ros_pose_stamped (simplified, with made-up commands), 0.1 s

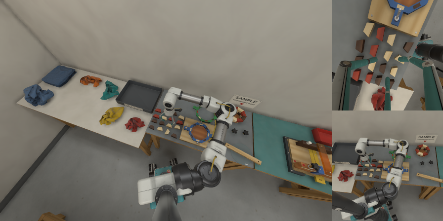R 462 -123 140, -1 0 -100, -76 65 0, 72, tips 0 -41 200, 37 21 200, -38 22 200. Base. Camera 54 -21 1042, 49 -9 -87, -19 -98 0
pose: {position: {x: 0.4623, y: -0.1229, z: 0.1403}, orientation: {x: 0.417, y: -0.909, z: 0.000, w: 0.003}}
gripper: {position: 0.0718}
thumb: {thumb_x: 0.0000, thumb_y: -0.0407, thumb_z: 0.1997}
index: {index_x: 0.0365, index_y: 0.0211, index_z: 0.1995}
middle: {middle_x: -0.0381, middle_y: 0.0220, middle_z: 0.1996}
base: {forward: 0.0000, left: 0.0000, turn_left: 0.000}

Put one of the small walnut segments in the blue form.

pose: {position: {x: 0.4864, y: -0.0752, z: 0.0851}, orientation: {x: 0.509, y: -0.860, z: 0.003, w: 0.000}}
gripper: {position: 0.0549}
thumb: {thumb_x: 0.0000, thumb_y: -0.0357, thumb_z: 0.1997}
index: {index_x: 0.0275, index_y: 0.0161, index_z: 0.1995}
middle: {middle_x: -0.0281, middle_y: 0.0160, middle_z: 0.1996}
base: {forward: -0.0001, left: -0.0001, turn_left: 0.000}
